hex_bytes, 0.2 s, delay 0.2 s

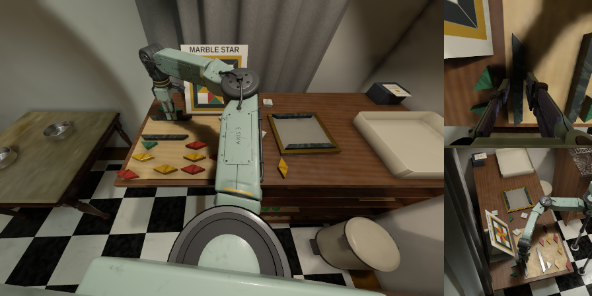R -237 456 566, 0 100 0, 0 0 -100, 31. Base. Camera 1302, 0 79 61, 100 0 0

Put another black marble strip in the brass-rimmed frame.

801801808800800800BDC800800800
